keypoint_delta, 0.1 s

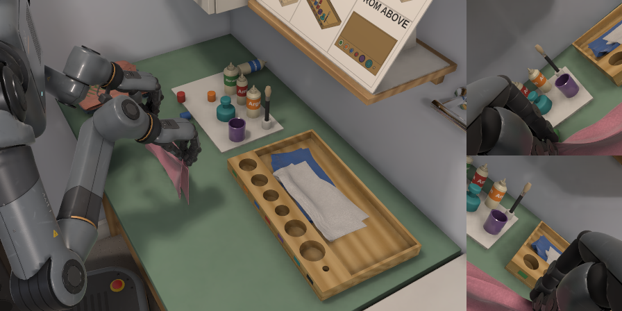R -121 835 882, 12 99 8, 86 -15 49, 0, tips 16 43 123, 24 49 125, 6 49 124, -13 47 121. L -210 838 1040, 12 99 8, -86 15 -48, 0, tips 17 -38 123, 24 -50 125, 6 -49 123, -13 -47 121. Camera 991, -1 69 72, 100 1 0

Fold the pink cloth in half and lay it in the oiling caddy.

R503491497500501500508499504t506534481i498478489m500490495r500500500 L504491498504500500503500500t505464481i498521490m500508496r500500500
